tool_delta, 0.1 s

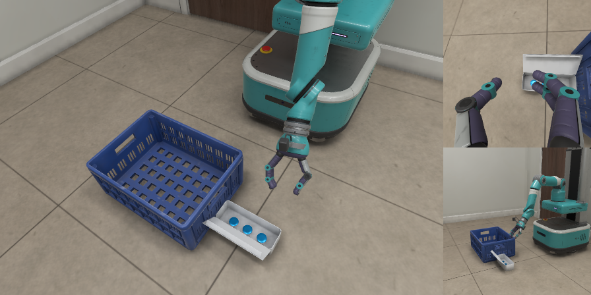R 115 578 363, -22 71 -67, -89 14 43, 42, tips 0 -29 122, 10 28 123, -10 28 123. Camera 844, -5 76 65, 100 6 0

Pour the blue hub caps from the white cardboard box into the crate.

R485503515500500500501t500500500i500500500m500500500
